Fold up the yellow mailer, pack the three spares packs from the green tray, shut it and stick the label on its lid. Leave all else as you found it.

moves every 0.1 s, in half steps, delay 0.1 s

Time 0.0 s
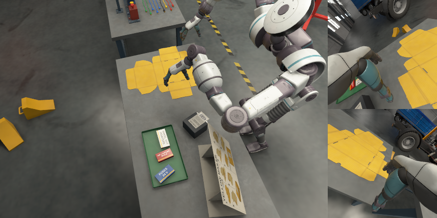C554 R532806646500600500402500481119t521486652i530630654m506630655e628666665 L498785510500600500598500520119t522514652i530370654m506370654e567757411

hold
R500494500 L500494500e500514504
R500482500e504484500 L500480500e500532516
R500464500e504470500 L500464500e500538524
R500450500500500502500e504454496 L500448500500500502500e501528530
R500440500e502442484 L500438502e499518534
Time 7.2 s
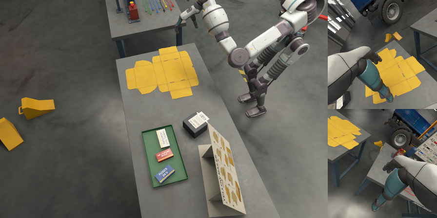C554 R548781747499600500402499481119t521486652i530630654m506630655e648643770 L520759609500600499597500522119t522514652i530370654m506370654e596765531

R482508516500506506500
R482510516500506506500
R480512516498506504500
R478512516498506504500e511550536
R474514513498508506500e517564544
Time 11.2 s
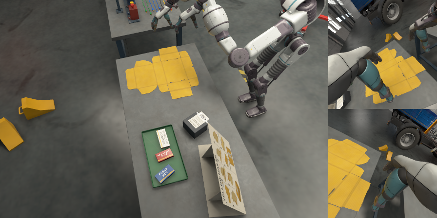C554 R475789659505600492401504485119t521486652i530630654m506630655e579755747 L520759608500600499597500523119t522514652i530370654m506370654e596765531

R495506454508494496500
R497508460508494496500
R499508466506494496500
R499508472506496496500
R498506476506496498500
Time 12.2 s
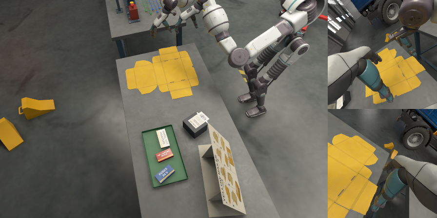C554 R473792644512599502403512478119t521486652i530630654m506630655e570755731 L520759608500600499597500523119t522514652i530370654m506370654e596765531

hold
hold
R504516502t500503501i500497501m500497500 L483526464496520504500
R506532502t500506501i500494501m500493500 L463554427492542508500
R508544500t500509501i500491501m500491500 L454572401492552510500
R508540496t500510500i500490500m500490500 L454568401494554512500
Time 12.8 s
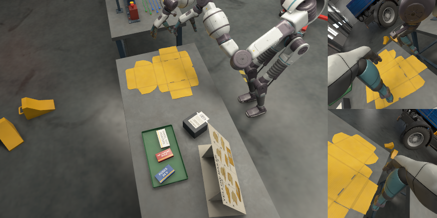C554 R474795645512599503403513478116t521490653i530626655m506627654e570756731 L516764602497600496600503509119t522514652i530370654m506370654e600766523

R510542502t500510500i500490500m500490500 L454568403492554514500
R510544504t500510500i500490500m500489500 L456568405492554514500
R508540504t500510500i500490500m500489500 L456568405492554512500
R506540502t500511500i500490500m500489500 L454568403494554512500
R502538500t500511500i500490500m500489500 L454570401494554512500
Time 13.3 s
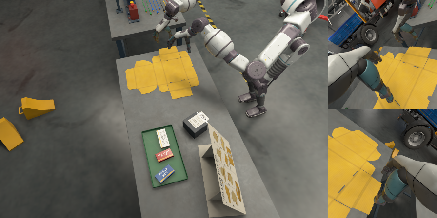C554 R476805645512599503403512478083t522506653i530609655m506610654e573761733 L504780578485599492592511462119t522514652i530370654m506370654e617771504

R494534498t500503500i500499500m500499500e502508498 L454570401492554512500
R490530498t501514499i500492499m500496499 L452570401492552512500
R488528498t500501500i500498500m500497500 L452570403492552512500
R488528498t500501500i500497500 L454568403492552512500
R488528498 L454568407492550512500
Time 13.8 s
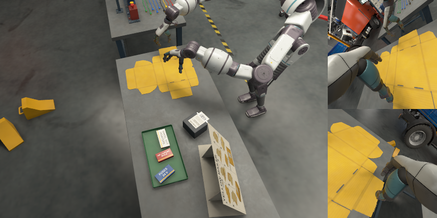C554 R475814644512599503403513478058t522520653i530598654m506600654e573764731 L492798554473596494563513423119t522514652i530370654m506370654e624771497

R488528498 L455572427494540510500
R488528498 L459576451494526506500
R488528498 L462578475
R488526500 L466572487496502502500
R492516498 L478548496
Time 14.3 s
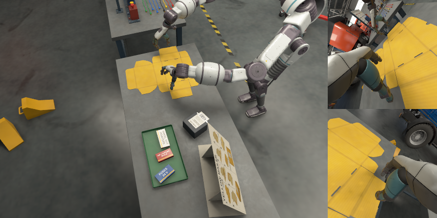C554 R472821644512599503403513478060t522518653i530598655m506599654e573767728 L481816538465594500536513408119t522514652i530370654m506370654e616773506

L492518498
L500500500
hold
hold
hold
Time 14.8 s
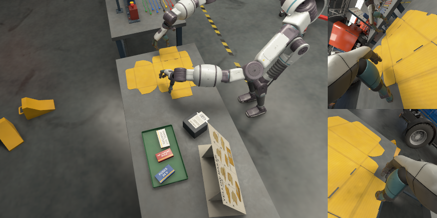C554 R471823643512599503403512478060t522518653i530598655m506599654e573768727 L478822537465594499536512408119t522514652i530370654m506370654e614774510

L498502502
hold
R500500500
hold
hold
R494526500 L492524500e492498510
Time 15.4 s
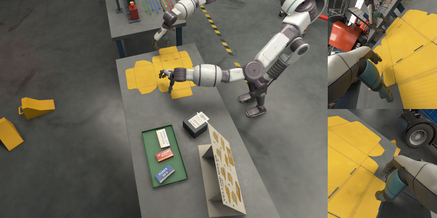C554 R471823644512599503403512478060t522518653i530598655m506599654e573768727 L478822537465594498536512408119t522514652i530370654m506370654e614774510

R488548500 L486548500e486504522
R490558500 L488556502
R494544502 L494544500
R500522502 L500520500
R504516502i500502500
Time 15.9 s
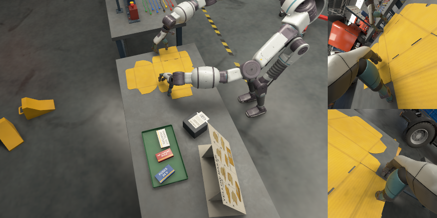C554 R468832643512599502403512477059t522518653i530596654m506598654e573771725 L476832538465594499536512408119t521514652i530370654m506370654e612776514

Ri500502500 L500508498
Lt502500500
R502512502 L500506498t503500500
R512508504i500502501 L512502500
R522502506e506494518 L526498505t503499501
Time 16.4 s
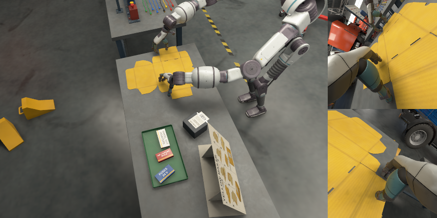C554 R469832643510599502403511477060t522517653i530597654m506598654e574771725 L476832538465594498536511407119t520515651i530370654m506370654e612776514

R538502509e511496530 L542498509t504499501
R552504513e519500538 L552498511
R558504515i500498500e523504542 L560500513
R558504517502498498500i500497500e523502542 L560498515
R556504515e523500540 L560502515t502500500
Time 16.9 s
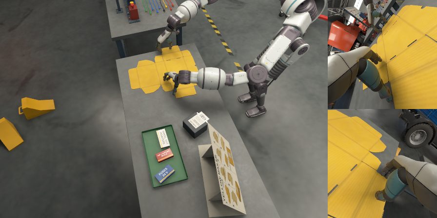C554 R478832646511599502403511477062t522517653i530600655m506599654e578771733 L487831540465593497536511408119t522513652i530370654m506370654e622780505

R556502513i500497500 L558502513
R556502515 L558502513
R558502515500498496500 L560502513502502498500
R556502515i500498499 L560502513t501500500e549502467
R556502513500498498500 L560502513502500498500
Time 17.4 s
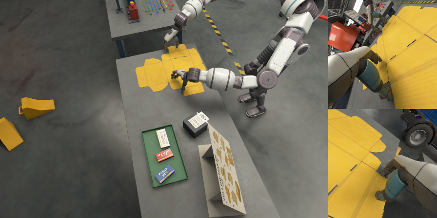C554 R494832649511599503404511476060t522517653i530598655m506599654e586771745 L503831544465594498536511407119t522513652i530370654m506370654e638784494

R556502513 L558502513
R556502515502498498500i501500500 L558502513
R556502515i500501500 L558502513
R554502515500498498500e523488534 L560502515
R554502513 L560502513t501501499
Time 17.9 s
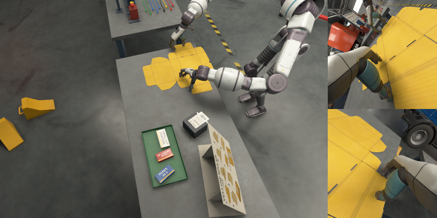C554 R507832653511599503404512475060t522517653i530597654m506599654e591771753 L517831547465594498536511408119t522513652i530370654m506370654e648784489

R554502513500498498500i500501501 L558500513
R546502511 L550502511
R532500509m500499500 L538500509t501500500
R516502504i500501500 L520502506t501498501
L506502502
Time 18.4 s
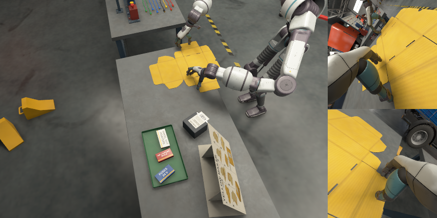C554 R519832655511599503404511474061t522517653i530598655m506599655e597769760 L531831550465594498536512407119t522514651i530370654m506370654e660784483

Rm500498500 Lt501497501
Lt501497500
Lt501496500
Ri500502500 Lt501496501
Rm500498499
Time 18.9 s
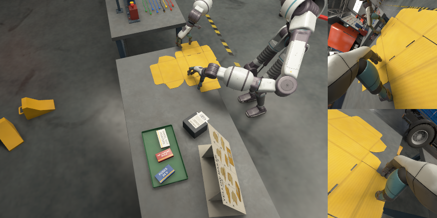C554 R519832655512599503404512474060t522517653i530597655m506599655e597769760 L531831550465594498536511407119t521512651i530370654m506370654e660783483

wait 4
Lt502498500
hold
L500502500502500500500
hold
Rm500500501
hold
hold
Ri500499500
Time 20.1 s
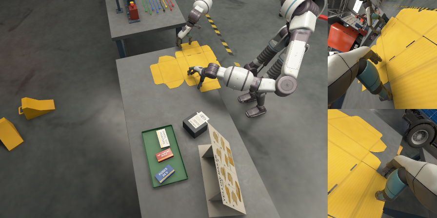C554 R519832656512599503404512474060t522517653i530598655m506598655e597769760 L531831550466594498536511407119t521510651i530370654m506370654e659783483

Ri500499500m500501500
hold
L498502500
R496494500 L494496500t503498501
R492484498 L488486498
R490472498 L486474496t501500501
R492466498 L488464496t498504500
R494472498 L496472498
Lt498503499
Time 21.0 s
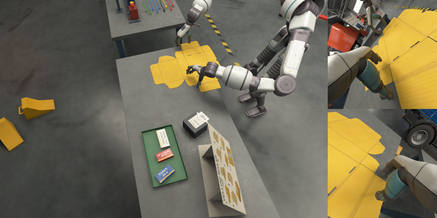C554 R518827655512599503404512474060t522517653i530598655m506598655e596768760 L529827549466594498536512408119t523511652i530370654m506370654e657782483

L500500500
hold
hold
hold
hold
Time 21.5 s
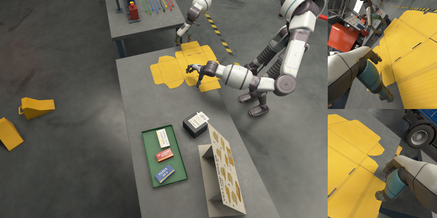C554 R517826655512599503404512474060t522517653i530598655m506598655e595767759 L529825549466594499536512408119t522514651i530370654m506370654e657782483

B496500500
B484500500
B467500500
B453500500
B446500500
B447500500
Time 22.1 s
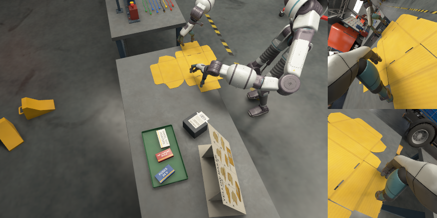C554 R527827657513599503404513474060t522517653i530598655m506598655e606767762 L538826552466594499536512408119t521514651i530370654m506370654e668782485

B456500500
B471500500
hold
hold
hold
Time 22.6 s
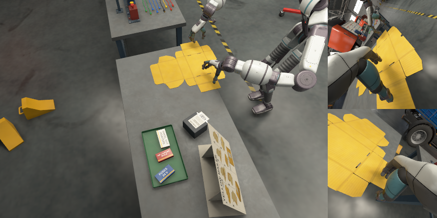C554 R548825662511599503404512474060t522517653i530598655m506598655e625767766 L559824556465594498536512408119t521514651i530370654m506370654e687782489

hold
hold
hold
hold
hold
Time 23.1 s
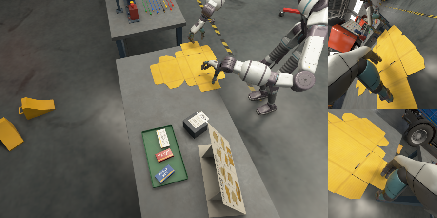C554 R546825662512599503404512474060t522517653i530598655m506598655e624767766 L558825556465594499536512408119t521514651i530370654m506370654e686782489

R498502500 L498502500
hold
hold
hold
hold
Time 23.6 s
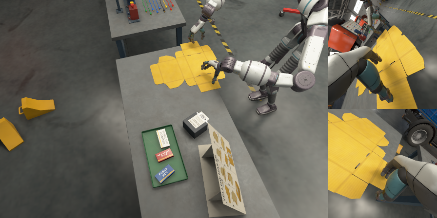C554 R546826662512599503404512474060t522517653i530598655m506598655e624767766 L558825556465594499536512408119t521514651i530370654m506370654e686782489

hold
hold
hold
hold
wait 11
R494498500498502498500 L502500504498500504500
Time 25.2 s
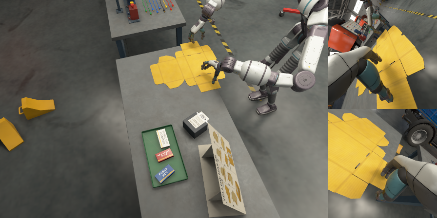C554 R546826662512599503404512474060t522517653i530598655m506598655e624767766 L558825556466594499536512408119t521514651i530370654m506370654e686782489

R464486495484512488500 L507494528492502522500
R430474493470524475500 L515488556483504542500
R412466490463530469500 L521486572477506554500
R410466490461532469500 L522486578477506556500
R410466490459534469500 L528498591479506552500
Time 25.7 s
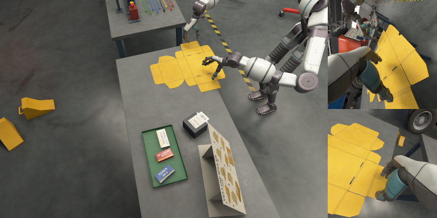C554 R531819659529593476404527488060t522517653i530598655m506598655e619769759 L560822568437577488530509405119t521514651i530370654m506370654e695787490

R410468490461534469500e469506455 L534512607483506546500
R412470488461532469500e467506451 L540526619485504542500
R414470488461532471500e467508447 L542534619485504538500
R422478490461532471500e473514449 L536546591489502528500
R432484493463534471500 L523550556494502516500
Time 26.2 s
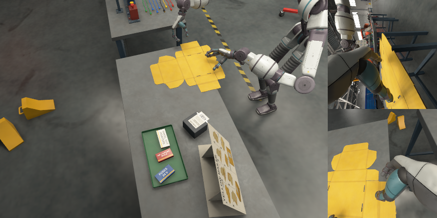C554 R511811655539570441413549500060t522517653i530598655m506598655e612770749 L567826593416551483524506403119t521514651i530370654m506370654e704806504

R460508495463534469500 L514548524
R488530496463534469500 L506538508498500504500
R504546498461532469500 L506534502
R506544500461532469500 L504530502500500500500
R506544498461532469500 L502520500
